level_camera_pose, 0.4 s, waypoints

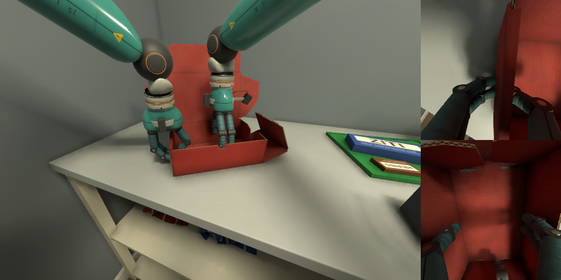R 27 194 375, 0 100 1, 21 1 -98, 108, tips 0 -63 146, 12 63 147, -12 62 147. L -117 223 334, -4 99 14, 98 1 22, 3, tips 0 23 142, 12 3 144, -12 3 143. Base. Head 0 28. Camera 1066, 0 47 88, 100 0 0
R507549344500600501521501402108t500500500i500500500m500500500 L471556333496599514598501522003t500500500i500500500m500500500 B500500500 E500500

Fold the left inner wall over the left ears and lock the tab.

R506551344495600499521500402088t500512500i500489500m500488500 L470559333494599513598503521000t500472487i500521487m500518489
